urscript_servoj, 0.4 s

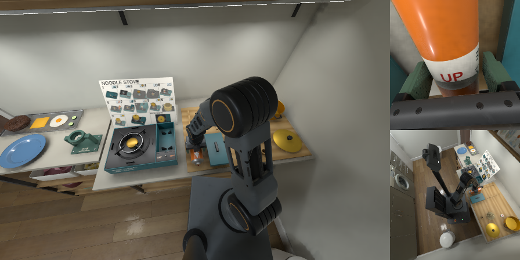R joints -34 26 130 0 24 22, 342 190 49, 0 0 -100, 21 -98 0, 80. Torso joints 478. Base. Camera 11 171 715, 57 4 -82, 7 -100 0
servoj([-0.5947, 0.4486, 2.2680, -0.0012, 0.4253, 0.3877])
rq_move(39)
set_torso([0.478])
set_base([0.000, 0.000, 0.0000])

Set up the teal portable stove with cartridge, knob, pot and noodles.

servoj([-0.5953, 0.4491, 2.2675, -0.0024, 0.4261, 0.3896])
rq_move(106)
